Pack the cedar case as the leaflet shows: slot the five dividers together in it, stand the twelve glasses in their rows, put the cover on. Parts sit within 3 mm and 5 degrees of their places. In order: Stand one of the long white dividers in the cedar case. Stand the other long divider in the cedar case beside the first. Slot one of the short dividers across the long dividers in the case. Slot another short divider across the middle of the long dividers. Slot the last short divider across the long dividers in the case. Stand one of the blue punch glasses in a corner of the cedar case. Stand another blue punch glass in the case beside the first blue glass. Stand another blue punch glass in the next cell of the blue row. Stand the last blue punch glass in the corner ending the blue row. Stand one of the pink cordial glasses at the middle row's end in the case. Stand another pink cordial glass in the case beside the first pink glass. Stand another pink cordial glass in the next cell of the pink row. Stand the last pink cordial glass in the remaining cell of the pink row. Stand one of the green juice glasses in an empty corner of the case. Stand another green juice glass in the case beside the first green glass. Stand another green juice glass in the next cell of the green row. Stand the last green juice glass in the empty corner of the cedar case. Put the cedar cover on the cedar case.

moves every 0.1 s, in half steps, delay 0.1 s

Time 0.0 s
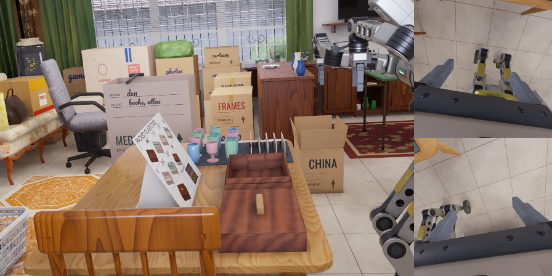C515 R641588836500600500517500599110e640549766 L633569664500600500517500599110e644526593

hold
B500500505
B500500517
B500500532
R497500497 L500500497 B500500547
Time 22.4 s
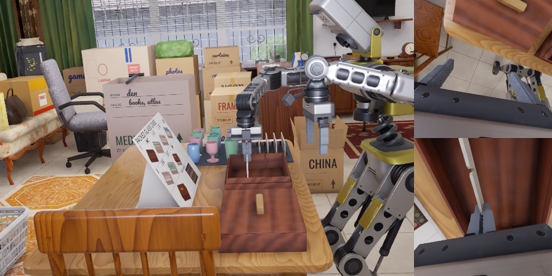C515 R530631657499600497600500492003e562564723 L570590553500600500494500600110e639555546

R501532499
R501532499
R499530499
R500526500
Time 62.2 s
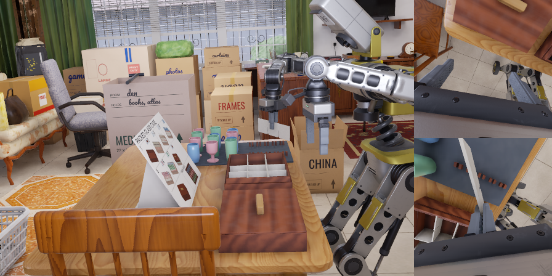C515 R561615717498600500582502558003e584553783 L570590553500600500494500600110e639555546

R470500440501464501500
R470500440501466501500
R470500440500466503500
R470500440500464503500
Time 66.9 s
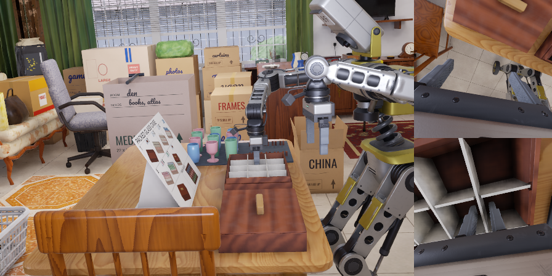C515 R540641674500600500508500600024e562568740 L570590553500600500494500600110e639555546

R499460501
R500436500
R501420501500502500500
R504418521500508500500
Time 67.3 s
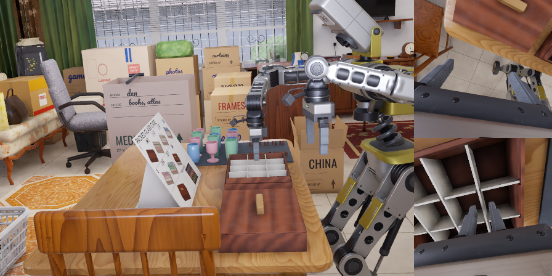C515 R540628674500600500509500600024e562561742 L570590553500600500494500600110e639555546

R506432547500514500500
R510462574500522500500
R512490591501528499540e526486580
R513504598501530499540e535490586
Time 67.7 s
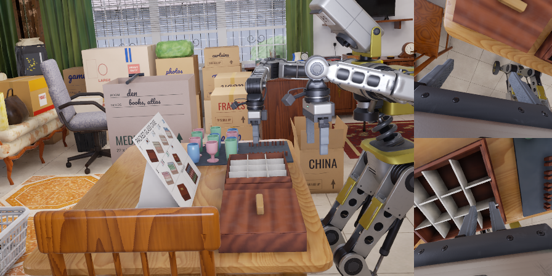C515 R542619689499600500525500597042e566555756 L570590553500600500494500600110e639555546

R513506598499530499534
R513504598500530500500
R515504599501530499500
R515504599501530499500
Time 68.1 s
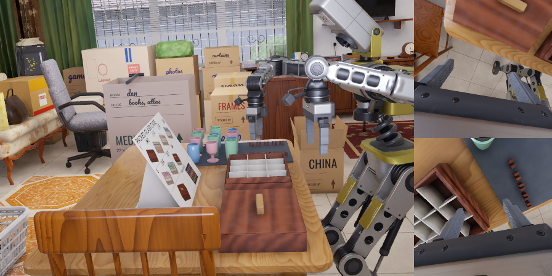C515 R545620711500600500546500589076e577556775 L570590553500600500494500600110e639555546

R513504598500530500500
R513504598500530500500
R513506598501530499500
R513506592501528499500
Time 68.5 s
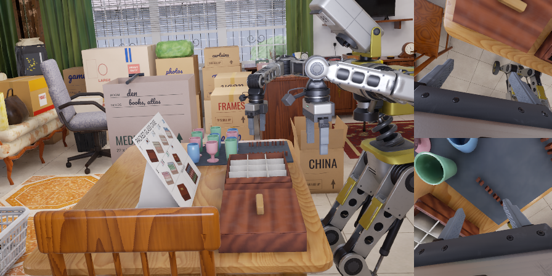C515 R548621733500600500566500575076e591558790 L570590553500600500494500600110e639555546

R511504584500524500500
R508502564500518500500
R506500541501514499500
R502500520
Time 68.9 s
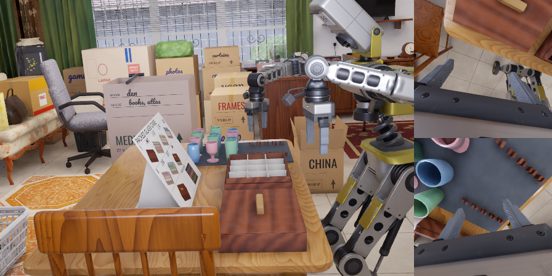C515 R550621747500600500576500565076e602559796 L570590553500600500494500600110e639555546

hold
hold
hold
B504500500
R500500500 B516500500
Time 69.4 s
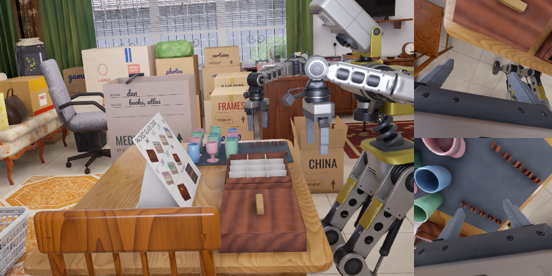C515 R549621748500600500577500564076e602559796 L570590553500600500494500600110e639555545

B532500500
R496502498500500500500 B545500500
R497502500 B551500500
B550500500
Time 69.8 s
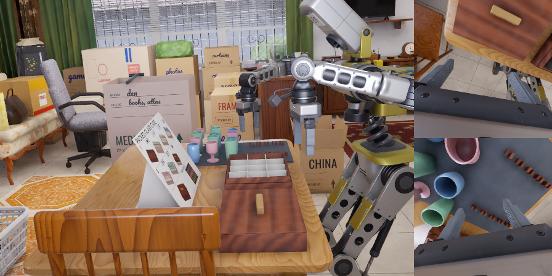C515 R534621746500600500577500564076e584559795 L555590551500600500494500600110e621555544

B541500500
B526500500
hold
hold
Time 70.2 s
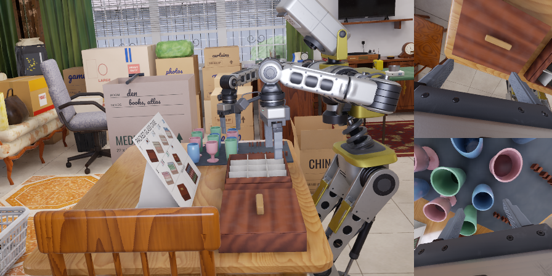C515 R518621745500600500577500564076e572559794 L539591550500600500494500600110e608555543

hold
hold
hold
hold
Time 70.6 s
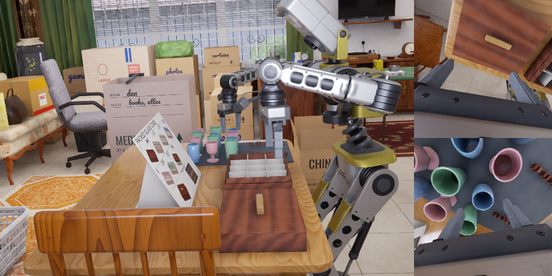C515 R520621745500600500577500564076e572559794 L540590550500600500494500600110e609555543

R500502500
R500512500
R499526501
R500538503
R500544503
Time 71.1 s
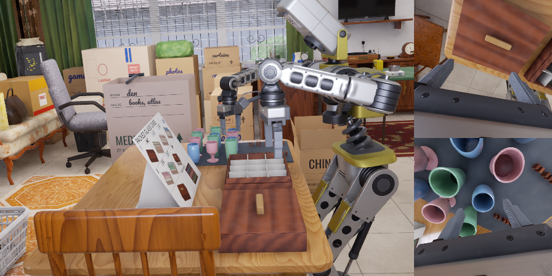C515 R519625745500600500577500564076e572561794 L540590550500600500494500600110e609555543

R499538501
R500528500
R501514501
hold
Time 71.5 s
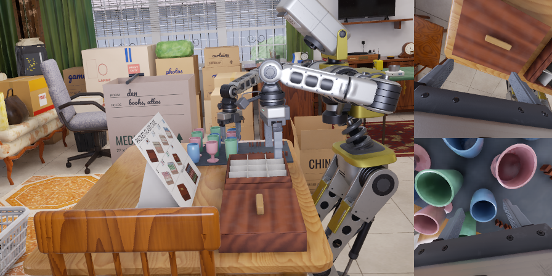C515 R520633745500600500577500564076e571562793 L540590550500600500494500600110e609555543

hold
R499500499500500500468
hold
R500500500
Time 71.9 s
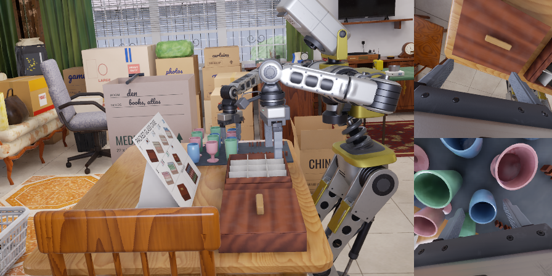C515 R519633745500600500577500564058e571562793 L540590550500600500494500600110e609555543

hold
hold
R500500500500500500494
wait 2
R500478500
R500454500
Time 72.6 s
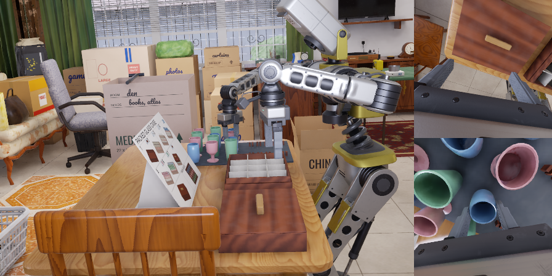C515 R520632746500600500577500564049e572562794 L540590550500600500494500600110e609555543

R500426500
R502408496
R499404476
R498416452e469470482
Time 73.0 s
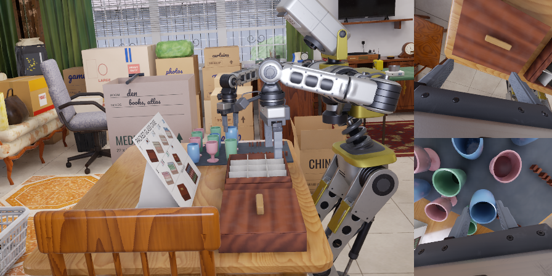C515 R520615745500600500577500564049e572558793 L540590550500600500494500600110e609555543

R498450422e448472469
R498482400e433476453
R498498391
R498498391
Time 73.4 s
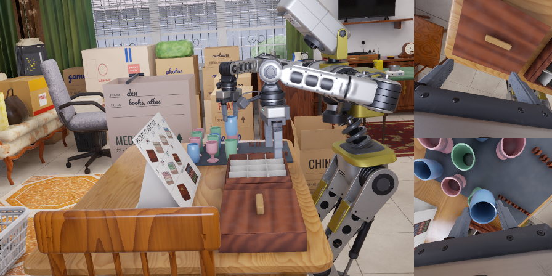C515 R519606726500600501577500564049e558553784 L540591550500600500494500600110e609556543

R498498391
R498500388
R498500388
R498500391
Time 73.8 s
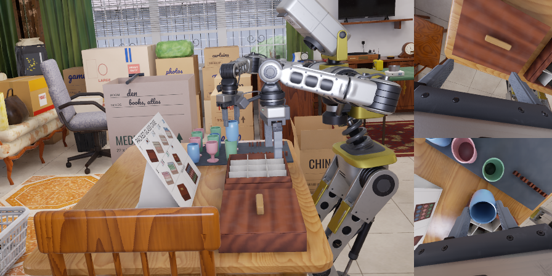C515 R519606702500600500577499564049e544551766 L540590550500600500494500600110e609555543

R498500391
R498500391e461486404
R498498391e468488400
R497498390
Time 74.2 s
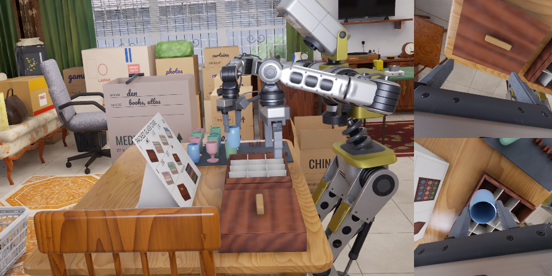C515 R519606678500600501577499564049e535549745 L540590550500600500494500600110e609555543

R498500391
R498500391499498501500
R498498391
R497500392
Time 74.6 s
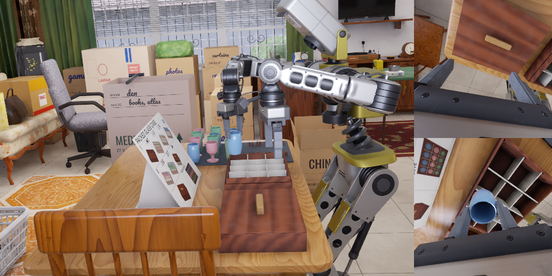C515 R519606653501600500576499565049e533549721 L540590550500600500494500600110e609555543

R495512399
R498526414
R497536448
R496536482
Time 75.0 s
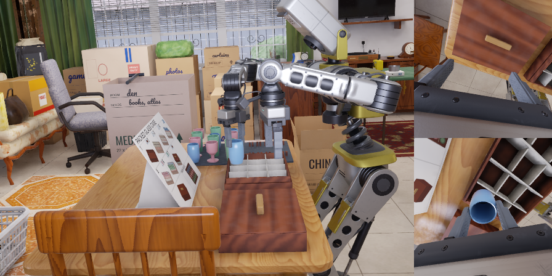C515 R519610632501600500576499565049e536553702 L540590550500600500494500600110e609555543

R496524498
hold
hold
hold
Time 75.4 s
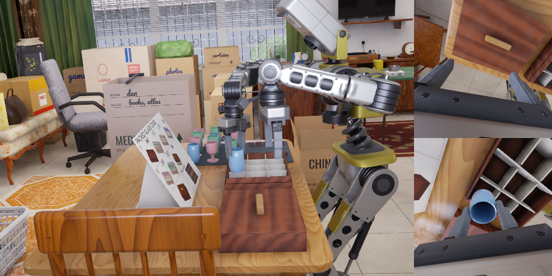C515 R519614631500600500576500565049e536555701 L540590550500600500494500600110e609555543

hold
hold
R500516500
R501534501
R501554501
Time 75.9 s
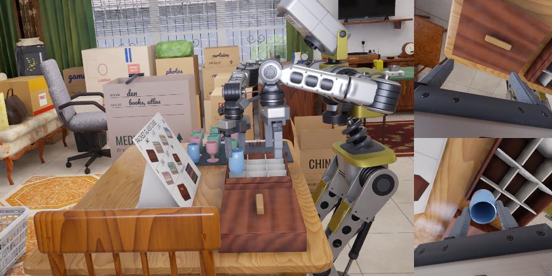C515 R519618632500600500576500565049e536557702 L540590550500600500494500600110e609555543

R501562501500502500500
R501556501
R501542501
R500532500
